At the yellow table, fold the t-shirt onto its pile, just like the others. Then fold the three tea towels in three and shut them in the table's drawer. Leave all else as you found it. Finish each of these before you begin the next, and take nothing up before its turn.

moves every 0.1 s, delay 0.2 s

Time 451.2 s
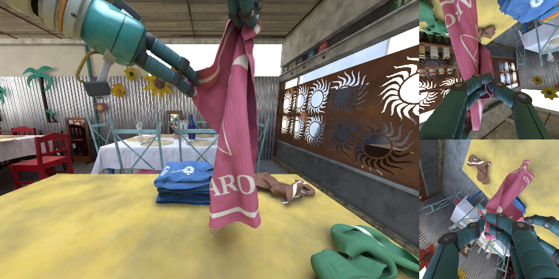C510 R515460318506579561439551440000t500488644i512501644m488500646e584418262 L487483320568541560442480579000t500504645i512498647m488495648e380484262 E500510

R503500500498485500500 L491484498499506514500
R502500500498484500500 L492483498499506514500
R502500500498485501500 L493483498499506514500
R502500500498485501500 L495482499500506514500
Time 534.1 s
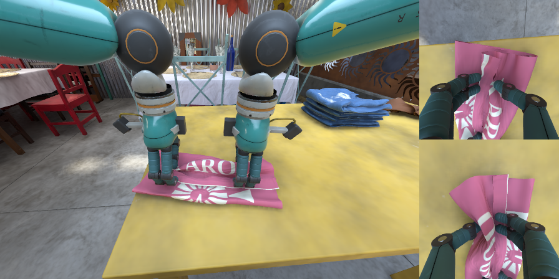C535 R518561305500600500496500400018t500482643i512517644m488517644e585478285 L477559307500600500505500600021t500517643i512479644m488478645e409485282 E500535

R500501497m500501501 L500500496t500501501i500500501m500499501
R500501496 L500500497t500502501i500499501
R500501496t500499500 L500500497
R500501497i500502501 L500500497t500501501
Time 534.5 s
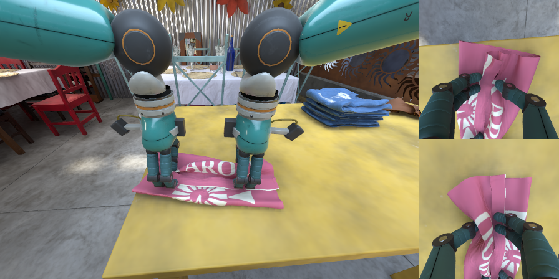C535 R518561303500600500496500400019t500480644i512516645m488517645e586478284 L477559306500600500505500600025t500519644i512478646m488477646e409486281 E500535

Rm500502501 Lt500501501
Lm500499500
Rt500499501
Ri500502501
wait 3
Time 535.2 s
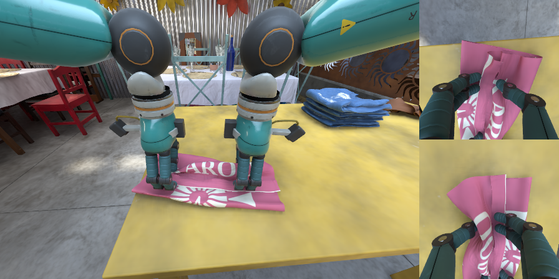C535 R518560302500600500496500400022t500478645i512517645m488517646e586478284 L477559305500600500505500600027t500521645i512478646m488476646e408486281 E500535

R500501499
R500500499
L500499500
R500499500i500502501
R500498500 L500498500
R500498500
R500498500 L500499500
L500499500
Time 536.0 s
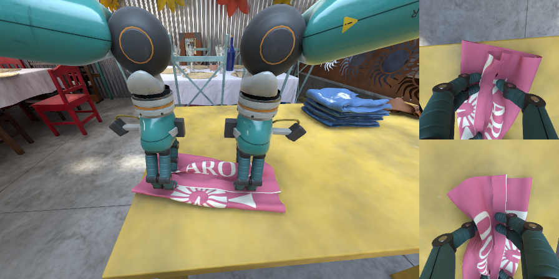C535 R518560302500600500496500400023t500478645i512518646m488518646e586477284 L477558305500600500505500600027t500521645i512478646m488476646e408485281 E500535

R500499500
R500499500t500493500i500509500m500509500
Rt500485500i500518500m500518500
Rt500482500i500520500m500520500 Lt500510500i500492500m500494500
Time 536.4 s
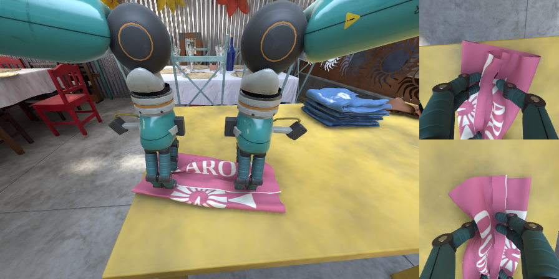C535 R518559302500600500496500400026t500477646i512520646m488520646e586477284 L477558305500600500505500600027t500521645i512478646m488476646e408485281 E500535

L500500500t500518500i500484500m500486500
Ri500507500m500507500 Lt500520500i500481500m500483500
hold
Li500493500m500493500
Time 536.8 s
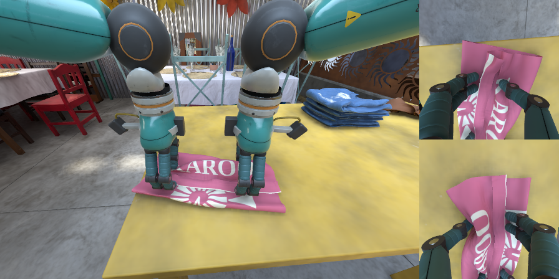C535 R518559302500600500496500400061t500460646i512538646m488539646e586477284 L477558305500600500505500600048t500533645i512468646m488468646e408485281 E500535

hold
hold
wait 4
R500497500 L500498499
R500494500 L499495499e499494501
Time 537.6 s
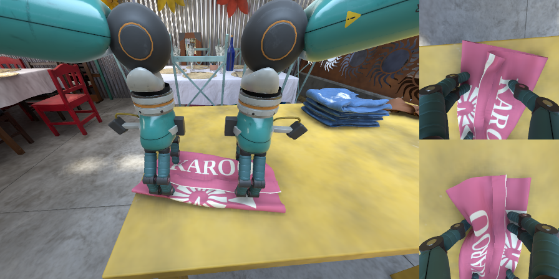C535 R518559302500600500496500400064t500459646i512540646m488540646e586477284 L477558305500600500505500600068t500543645i512458646m488458646e408485281 E500535

R501491500 L499492499e498492501
R502489499 L499490498
R503486499 L498487497
R504484499 L497485497
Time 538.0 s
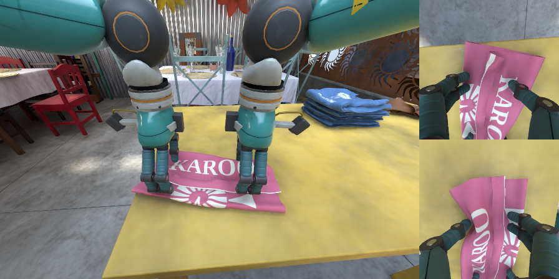C535 R518555302500600500496500400064t500459646i512540646m488540646e587475284 L477554304500600500505500600068t500543645i512458646m488458646e408482282 E500535

R505483498 L497484497
R506483497 L495485498
R508483498 L494484499
R509484498 L493485499
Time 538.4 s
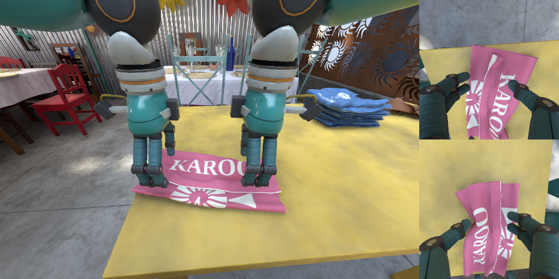C535 R520547301500600500496500400064t500459646i512540646m488540646e590471283 L475547303500600500505500600068t500543645i512458646m488458646e405479281 E500535

R510485498 L492485498
R511486497 L491487498
R513487497e511487494 L490487498
R514488497 L491488498
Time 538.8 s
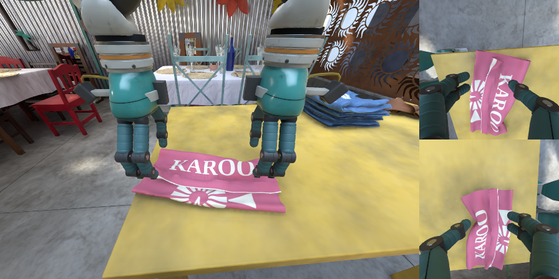C535 R525541300500600500495500400064t500459646i512540646m488540646e595466281 L471541302500600500505500600068t500543645i512458646m488458646e401475280 E500535

R512491497 L491490498
R510494497 L493493498
R508495498 L494495500
R506496499 L496496500
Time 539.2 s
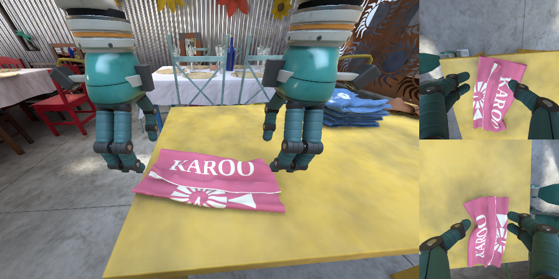C535 R530537299500600500495500400064t500459646i512540646m488540646e600462279 L468537301500600500505500600068t500543645i512458646m488458646e398472278 E500535

hold
hold
hold
L499502501499500500500
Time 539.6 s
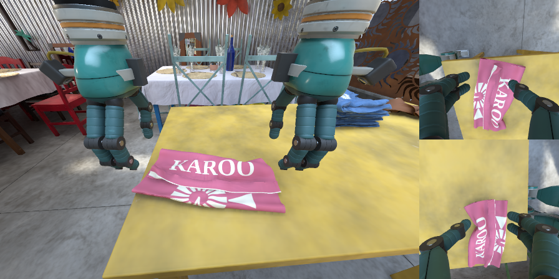C535 R531536299500600500495500400064t500459646i512540646m488540646e601462278 L467536301500600500505500600068t500543645i512458646m488458646e397471278 E500535

L499504502498501500500
L499507503496502500500
L499509504495503500500
L498512505494504501500
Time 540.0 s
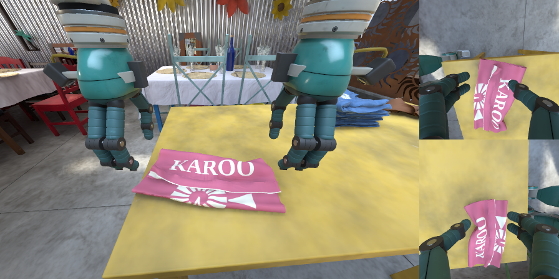C535 R531536299500600500495500400064t500459646i512540646m488540646e601462278 L467539302500600496507504600068t500543645i512458646m488458646e397472278 E500535

L498514505493504501500
L498515505493504501500
L498515504493504501500
L499515503494504501500
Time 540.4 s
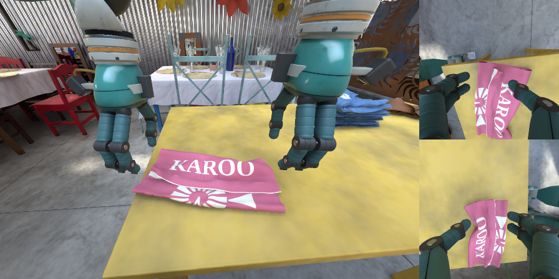C535 R531536299500600500495500400064t500459646i512540646m488540646e601462278 L466544304498599487512513598068t500543645i512458646m488458646e401476279 E500535

L500516502495503500500
L499516501497502500500
L499515499
L499513499
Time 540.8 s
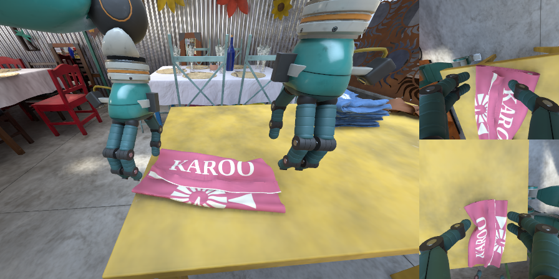C535 R531536299500600500495500400064t500459646i512540646m488540646e601462278 L465551305497598479516521596068t500543645i512458646m488458646e404480280 E500535

L500511499
L500508500
L500506500
hold
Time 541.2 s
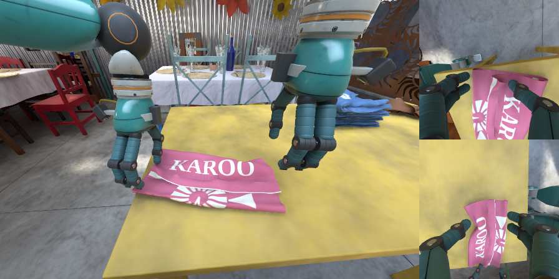C535 R531536299500600500495500400064t500459646i512540646m488540646e601462278 L465556305497598479516521596068t500543645i512458646m488458646e404483280 E500535

hold
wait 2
L500500499
L500500498
L500500497
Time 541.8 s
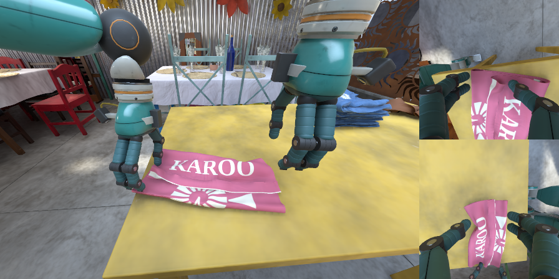C535 R531536299500600500495500400064t500459646i512540646m488540646e601462278 L465556304497598479516521596068t500543645i512458646m488458646e404483280 E500535

L500500496
L499500494
L499500493e497496499
L499500493
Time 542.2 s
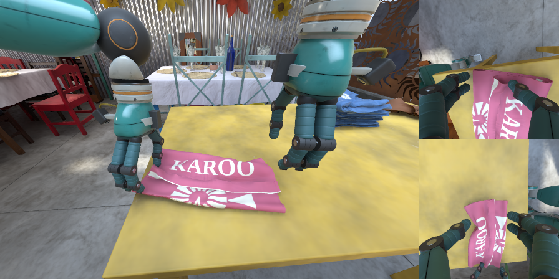C535 R531536299500600500495500400064t500459646i512540646m488540646e601462278 L465556303497598480517521596068t500543645i512458646m488458646e403483279 E500535

L500499493
L500501493
L500500493
L500500493
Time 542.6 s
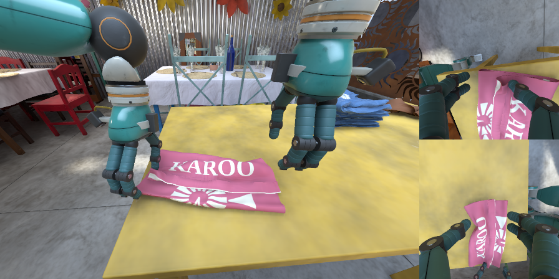C535 R531537299500600500495500400064t500459646i512540646m488540646e601462278 L465556300497598480516521596068t500543645i512458646m488458646e402482279 E500535

L501500493
L501500493
L500500493
L500499493
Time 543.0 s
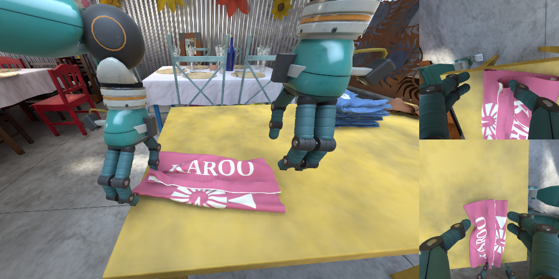C535 R531537299500600500495500400064t500459646i512540646m488540646e601462278 L465556297497598480517521596068t500543645i512458646m488458646e401483278 E500535

L501499493
L501500493
L501500493
L500499494
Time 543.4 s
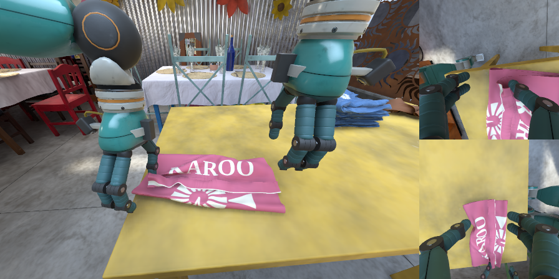C535 R531537299500600500495500400064t500459646i512540646m488540646e601462278 L466556294497598480516521596068t500543645i512458646m488458646e400483278 E500535

L500499495
L501500496
L501500498
L501500499
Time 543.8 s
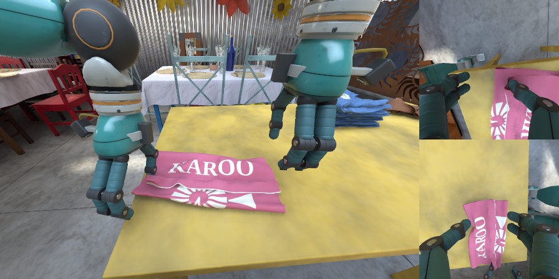C535 R531537299500600500495500400064t500459646i512540646m488540646e601462278 L466556291497598480516521596068t500543645i512458646m488458646e400483277 E500535

hold
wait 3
L501500500
L502500499
L502500499
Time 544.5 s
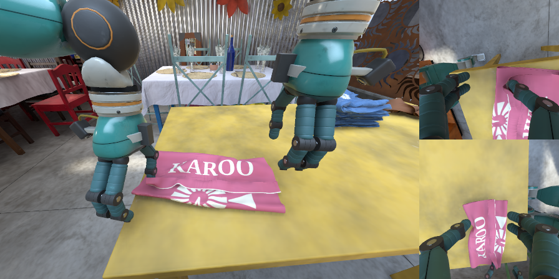C535 R531537299500600500495500400064t500459646i512540646m488540646e601462278 L466556291497598479516521596068t500543645i512458646m488458646e400483277 E500535

L503499499
L503499499
L504500499
L504500499
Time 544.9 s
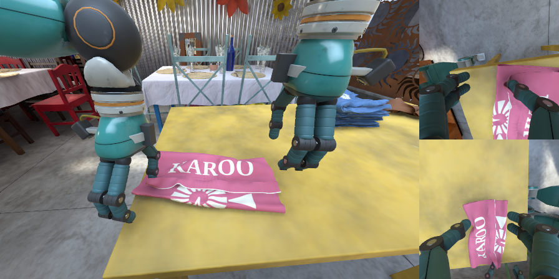C535 R531537299500600500495500400064t500459646i512540646m488540646e601462278 L467555290497598479517521596068t500543645i512458646m488458646e401483278 E500535

L503500499
L502500499
L502500499
hold
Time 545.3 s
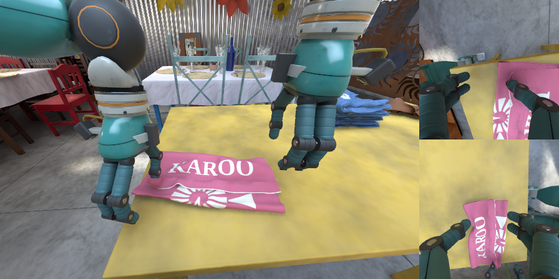C535 R531537299500600500495500400064t500459646i512540646m488540646e601462278 L469555290497598479516521596068t500543645i512458646m488458646e402483278 E500535

L501500500
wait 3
L500500501t500495500i500505500m500505500
L500500503
L501501504t500495500i500505500m500505500
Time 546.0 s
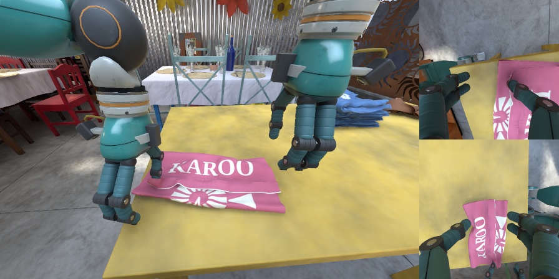C535 R531537299500600500495500400064t500459646i512540646m488540646e601462278 L469556290497598479516521596063t500541645i512460646m488460646e402483279 E500535

L501501504t500495500i500505500m500505500
L501501503t500495500i500505500m500505500
L500500503t500495500i500505500m500505500
L500500503t500495500i500505500m500505500
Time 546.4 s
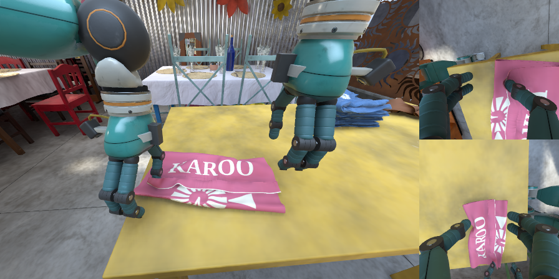C535 R531537299500600500495500400064t500459646i512540646m488540646e601462278 L469556292497598479517521596052t500535645i512466646m488466646e403484279 E500535

L500501504t500495500i500505500m500505500
L501501504t500495500i500505500m500505500
L501501503t500495500i500505500m500505500
L501501503t500495500i500505500m500505500
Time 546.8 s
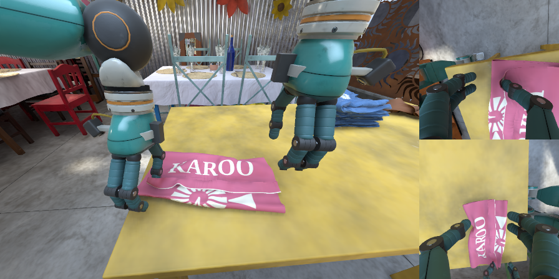C535 R531537299500600500495500400064t500459646i512540646m488540646e601462278 L470556293497598479516521596042t500529645i512471646m488471646e403484279 E500535

L500501503t500495500i500505500m500505500
L500500503t500495500i500505500m500504500
L501500503t500495500i500505500m500504500
L501501503t500495500i500505500m500504500
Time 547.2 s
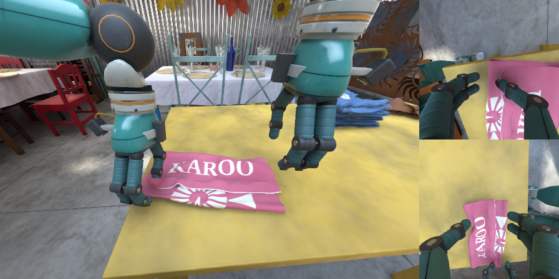C535 R531537299500600500495500400064t500459646i512540646m488540646e601462278 L470556295497598479516521596028t500523645i512478646m488477646e404484279 E500535

L501501503t500495500i500505500m500504500
L501501504t500495500i500505500m500504500
L500500504t500495500i500505500m500504500
L500500503t500495500i500505500m500504500
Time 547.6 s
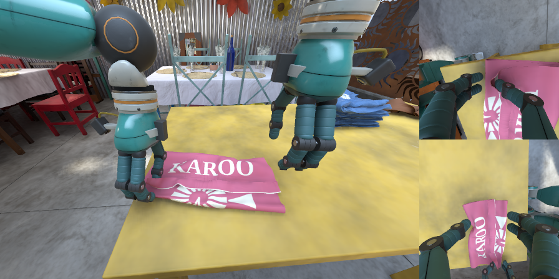C535 R531537299500600500495500400064t500459646i512540646m488540646e601462278 L470557296497598479516521596017t500516645i512484646m488482646e405484280 E500535

L500501503t500495500i500505500m500504500
L501501504t500495500i500505500m500504500
L501501504t500495500i500505500m500504500
L501500503t500495500i500505500m500504500
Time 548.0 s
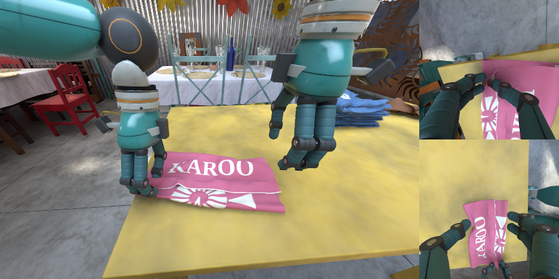C535 R531537299500600500495500400064t500459646i512540646m488540646e601462278 L470557298497598479516521596006t500510645i512489647m488486646e406484280 E500535

L500501503t500495500i500505500m500505500
L500501503t500495500i500505500m500505500
L501501503t500495500i500505500m500505500
Li500506499m500505500
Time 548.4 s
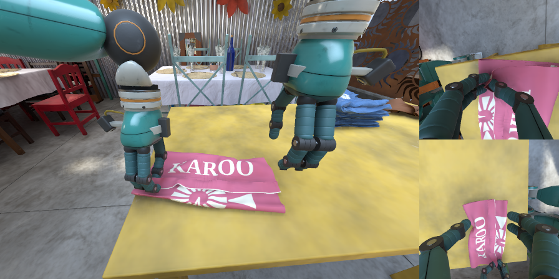C535 R531537299500600500495500400064t500459646i512540646m488540646e601462278 L470557299497598479516521596000t500506646i512493647m488492647e406484280 E500535

Li500507499m500505500
Lt500498499m500506500
Lm500507499
Lt500486494i500511495m500509496
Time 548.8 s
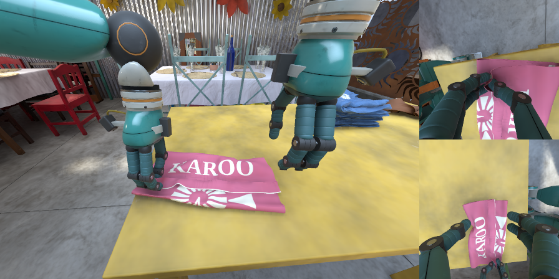C535 R531537299500600500495500400064t500459646i512540646m488540646e601462278 L471557299497598479516521596000t500507647i512495649m488494648e407485281 E500535

Lt500476487i500518490m500515491
Lt500470482i500523487m500521488
Lt500471482
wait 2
R501498500501500501500t500508500i500492500m500492500 L500495501501499500500
R503496500501499503500t500512500i500488500m500488500 L500490501503499500500
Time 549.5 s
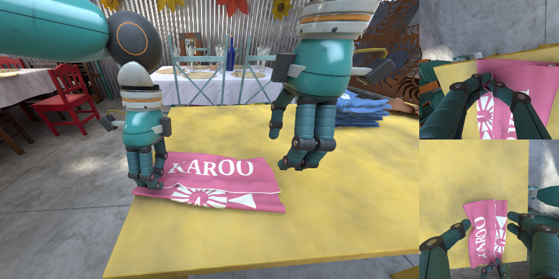C535 R531536299500600500495500400063t500459646i512539646m488540646e601462278 L471557299497598480516521596000t500505647i512497648m488495647e407484281 E500535

R505493501501499505500t500512500i500488500m500488500 L501484502506499499500
R506491502502499507500t500512500i500488500m500488500 L501479502507498499500
R507489502503499509500t500506498i500495499m500495499 L502473503508497499500
R507487503503498510500t500503500i500498500m500498500 L503468504510496499500
